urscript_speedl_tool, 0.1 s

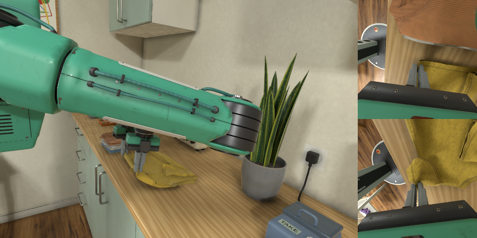R -114 363 680, -11 99 -9, 92 14 37, 5. L -217 406 899, -8 99 -7, 80 11 58, 4. Camera 436, 2 25 97, 100 -8 0

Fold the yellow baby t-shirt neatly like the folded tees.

speedl(in_tool([0.016, 0.078, -0.074, 0.17, -0.05, -0.33]), a=5) # right
rq_move(239) # right
speedl(in_tool([0.002, 0.020, -0.021, 0.16, -0.01, -0.05]), a=5) # left
rq_move(240) # left
